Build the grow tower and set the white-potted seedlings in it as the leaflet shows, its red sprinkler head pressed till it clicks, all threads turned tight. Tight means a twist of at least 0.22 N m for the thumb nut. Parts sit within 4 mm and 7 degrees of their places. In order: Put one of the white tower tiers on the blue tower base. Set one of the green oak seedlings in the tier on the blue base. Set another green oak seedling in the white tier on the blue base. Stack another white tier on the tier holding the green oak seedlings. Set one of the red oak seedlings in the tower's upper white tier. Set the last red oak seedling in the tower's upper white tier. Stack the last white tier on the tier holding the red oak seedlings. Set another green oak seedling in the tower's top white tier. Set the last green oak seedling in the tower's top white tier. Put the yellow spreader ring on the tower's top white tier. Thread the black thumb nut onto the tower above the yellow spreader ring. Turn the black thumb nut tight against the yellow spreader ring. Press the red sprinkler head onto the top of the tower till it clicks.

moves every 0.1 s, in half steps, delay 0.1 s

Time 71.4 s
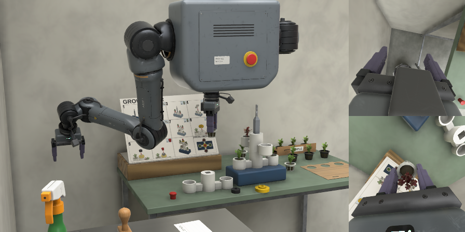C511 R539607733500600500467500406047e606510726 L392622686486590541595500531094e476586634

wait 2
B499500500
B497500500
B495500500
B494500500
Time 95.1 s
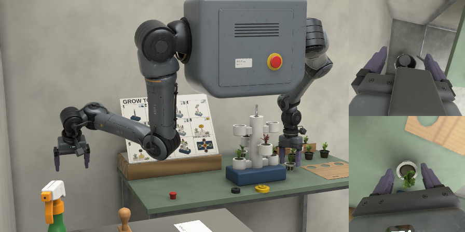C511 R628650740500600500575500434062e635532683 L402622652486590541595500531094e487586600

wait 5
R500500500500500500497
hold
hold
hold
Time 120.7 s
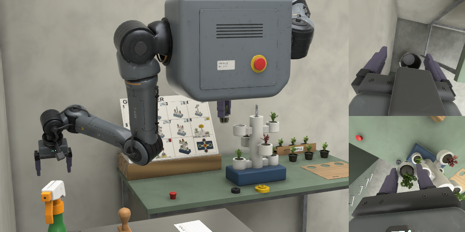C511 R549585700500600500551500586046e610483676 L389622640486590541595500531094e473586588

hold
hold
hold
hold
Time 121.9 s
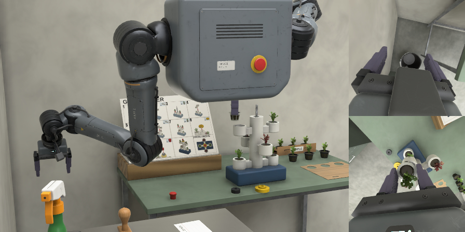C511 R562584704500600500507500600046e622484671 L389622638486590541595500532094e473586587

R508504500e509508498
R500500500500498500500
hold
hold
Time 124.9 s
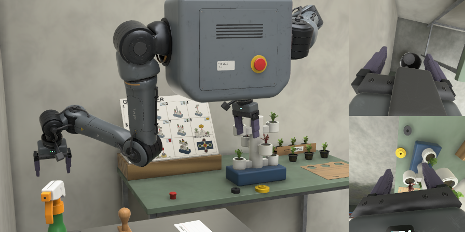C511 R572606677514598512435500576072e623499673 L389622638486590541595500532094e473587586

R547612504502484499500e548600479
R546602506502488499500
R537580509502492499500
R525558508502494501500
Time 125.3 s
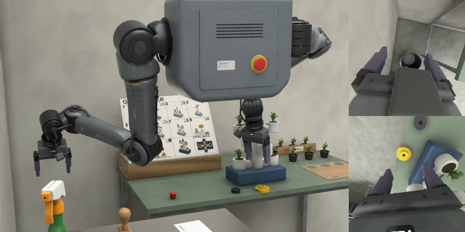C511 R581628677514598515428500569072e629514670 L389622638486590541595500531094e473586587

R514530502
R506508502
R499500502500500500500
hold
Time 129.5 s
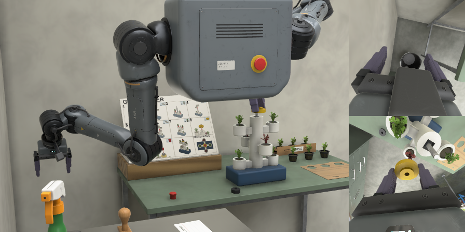C511 R584576695516598487561500579055e628481667 L389622638486590541595500532094e473586587

R527462548500540500500e492474493
R515482525500522500500e490482497
R506494508
hold
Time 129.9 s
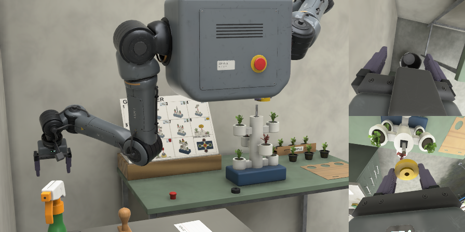C511 R589569703512598483579500561055e627475664 L389622638486590541595500531094e473586587

hold
R480508523
R464516543
R471522535
R489526516
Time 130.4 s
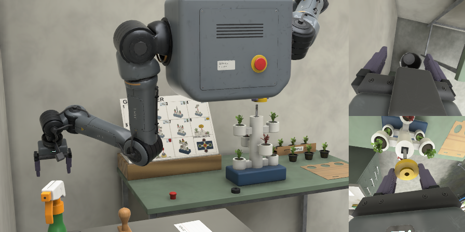C511 R585570708513598483579500561055e621475668 L389622638486590541595500532094e473586587

R499530504
R500532500
R498542499
R500552500
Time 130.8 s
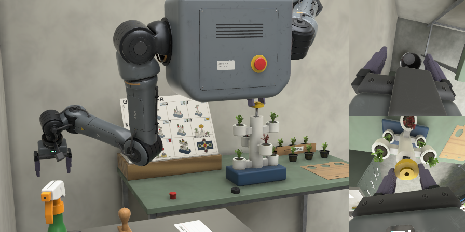C511 R584577710513598483579500561055e619479670 L389622638486590541595500531094e473586587

R500544500
R500526500500500500517
R500512500
hold
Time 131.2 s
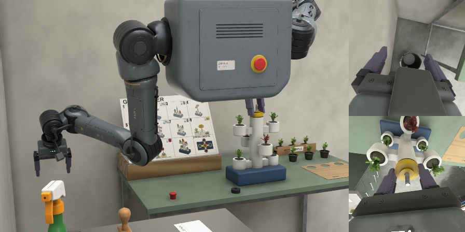C511 R584586710513598483579500561055e618484672 L389622638486590541595500532094e473586587

hold
R500500500
hold
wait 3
R499462496
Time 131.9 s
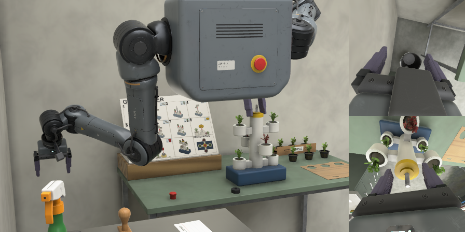C511 R584586710513598483579500561072e618484672 L389622638486590541595500532094e473586587

R496428486502500501500e517456478
R488430457505500504500
R477458422508500507478
R465506408510500507500
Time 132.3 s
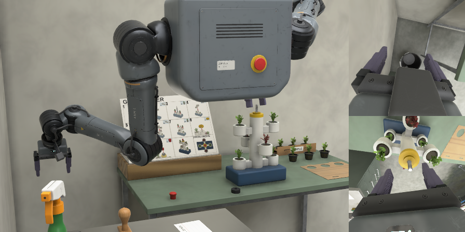C511 R582575706511598485579500561072e623477668 L389622639486590541595500531094e473586587

R453550413510500507500
R447582426510500509500
R447598440508500509500e492560525
R453610455507500506500e484584533
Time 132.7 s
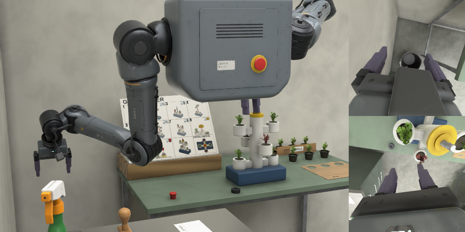C511 R573583687506600494579499562050e630482666 L389622638486590541595500532094e473586587

R458616465507500506500e481598530
R465620471e474598525
R468620476503500503500e463584524
R470618481503500503500e459572519
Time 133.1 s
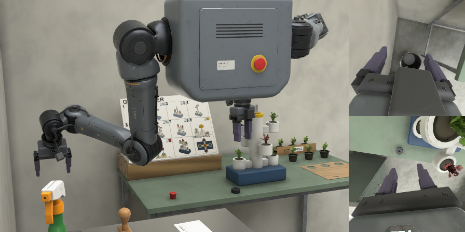C511 R564608678502600498579500562050e625501673 L389622638486590541595500532094e473586587

R474612484503500503500e456568514
R483590488e464556508
R488564492
R495532496
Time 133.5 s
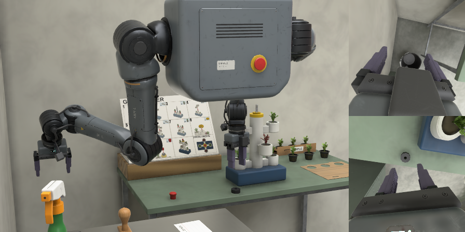C511 R557634674501600499579500561050e614518676 L389622638486590541595500532094e473586587

hold
R501500502
hold
R500506500
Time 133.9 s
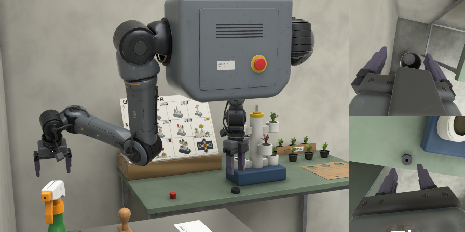C511 R557636674500600500579500561050e614519676 L389622638486590541595500531094e473586587

R500534500
R500564500e497554491
R501574498
R502568499
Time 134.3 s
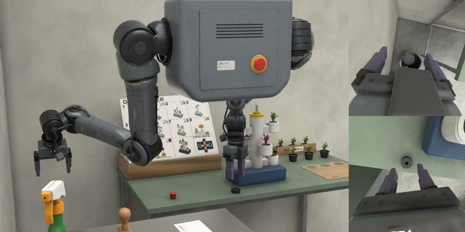C511 R557646674501600499579500561050e612528675 L389622639486590541595500532094e473586587

R499552502
R499536502
R500518500502500501500
R500506500
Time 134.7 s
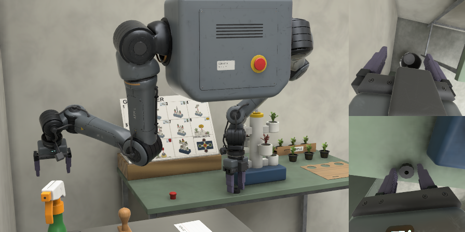C511 R557656674501600500579500561050e609533674 L389622638486590541595500532094e473586587

hold
R500500500500500500460
R500498500500500500460
R500500500500500500460
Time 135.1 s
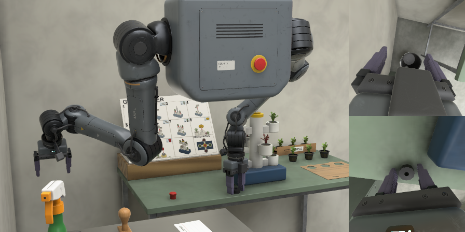C511 R557656674500600500579500562042e609533674 L389622638486590541595500531094e473586587

R500500500500500500460
R500500500500500500490
R500500500500500500490
R500500500500500500490
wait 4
R502460501500498500500
R504420501500494500500
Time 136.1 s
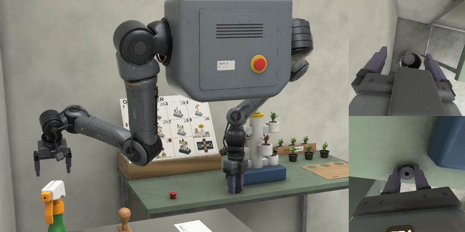C511 R557656674500600500579500561035e609533674 L389622638486590541595500531094e473586587

R510394509500486500500
R515384513498474499500e541418504
R522380517498464499500
R529380521498456499500
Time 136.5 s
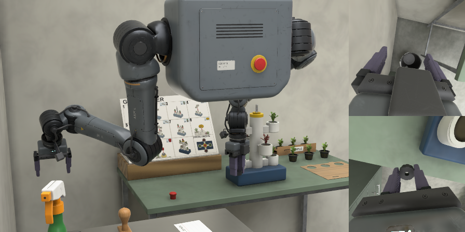C511 R560632676500600500569500573035e620515674 L389622638486590541595500531094e473586587

R533382522500450500500
R536382526500446500500
R538384528499442498500e549430471
R538386534499440498500e538436470
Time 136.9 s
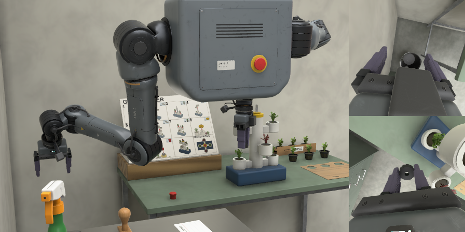C511 R566609680499600501542500591035e630503670 L389622638486590541595500531094e473586587

R538390541498440499500e537446467
R541394546500440500500e533450466
R543400557500438500500e526456470
R547410566499436498500e513458479
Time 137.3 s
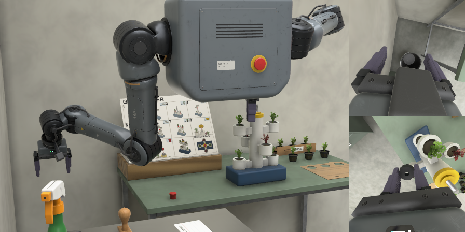C511 R576582691500600501491499600035e640488661 L389622638486590541595500531094e473586587

R549434580501436498500e497458489
R546458589500438500500e485468500
R538484581500452500500e481484509
R527502562501466498500
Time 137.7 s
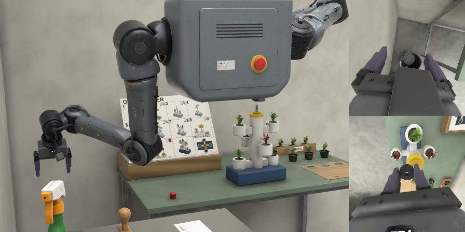C511 R585569706500600500452500587035e639482660 L389622638486590541595500531094e473586587

R514508536501482498500
hold
hold
R501500498502500501500
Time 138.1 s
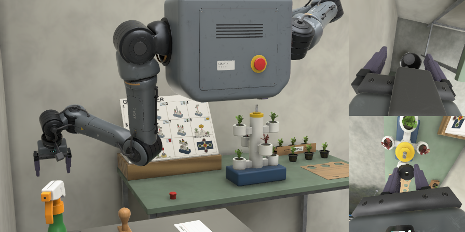C511 R589570715500600500439500579035e636482662 L389622638486590541595500532094e473586587

hold
hold
R478510483
R461520469
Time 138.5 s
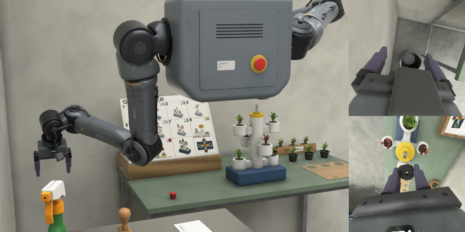C511 R588570714500600501439500579035e636482662 L389622638486590541595500531094e473586587

R471526477
R490528493
R500532500
R500534500
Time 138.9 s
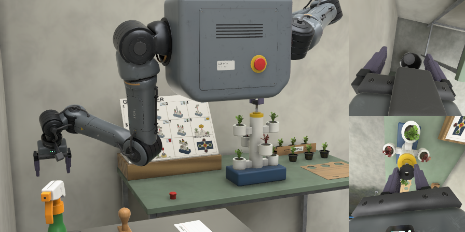C511 R583575710500600500439500579035e635484663 L389622638486590541595500532094e473586587

R500530500
R500522500
R500512500
hold
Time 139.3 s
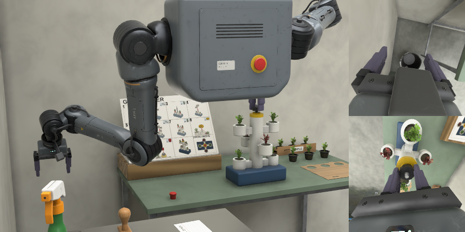C511 R583581710500600500439500579035e635486664 L389622638486590541595500532094e473586587

hold
R500504500500544500500
R500504500500588500500
R500504500500604500500e501512502
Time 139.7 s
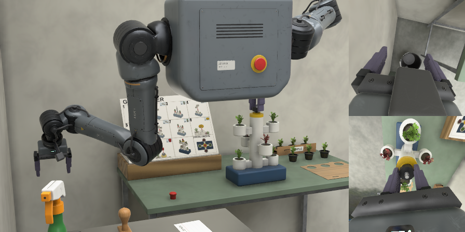C511 R583581710500600500449500586035e635487664 L389622639486590541595500531094e473586587

R500504500500604500500
R500504500500606500500
R500504500500606500500e502510501
R501504498500606500500
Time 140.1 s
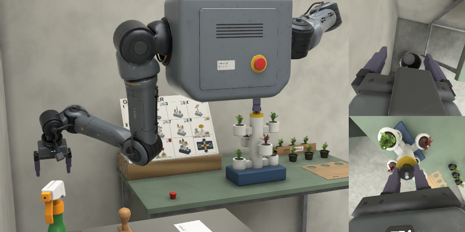C511 R583581710500600500534500594035e636490665 L389622639486590541595500531094e473586587

R501504498500606500500
R501504498500606500500
R499504498500606500500e502504501
R499504498500606500500e498490499
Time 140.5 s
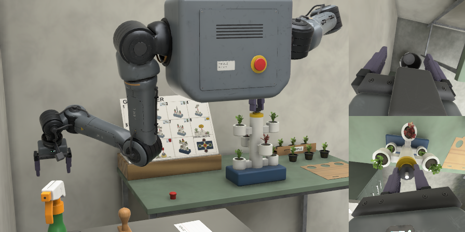C511 R583581710500600500586500550035e636492665 L389622639486590541595500531094e473587586

R499504498500606500500
R499504498500606500500e502502499
R499504498500606500500
R499504498500604500500e500498500
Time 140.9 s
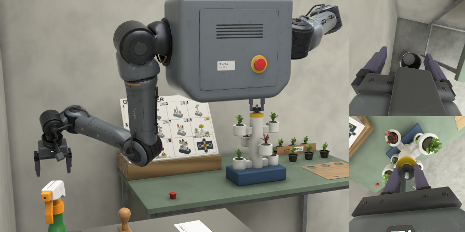C511 R584581710500600500596500473035e636491665 L389622639486590541595500531094e473587587

R499504498502606501500
R499504498500606500500e500502500
R498504499500604500500
R498504499500606500500e498498501
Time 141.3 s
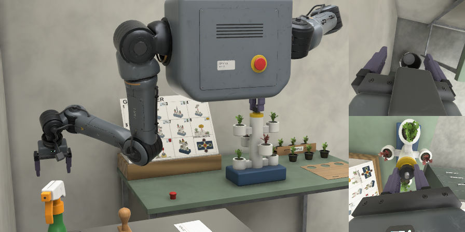C511 R584581710500600500540500409035e636492665 L389622639486590541595500531094e473587587

R498504499500606500500e498490499
R498504499500606500500
R498504499500606500500
R498504499502606501500e500500500
